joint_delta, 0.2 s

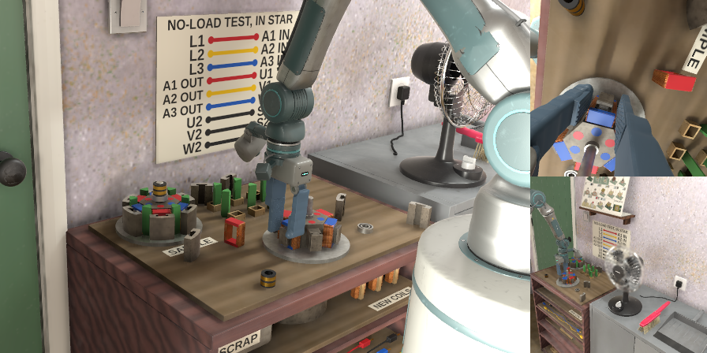R joints 10 43 115 0 22 90, 513 -81 62, 0 0 -100, 99 -16 0, 37. Torso joints 304. Camera -204 929 604, 56 -75 -34, -79 -61 6

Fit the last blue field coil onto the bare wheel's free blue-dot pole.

R501501499500501499515
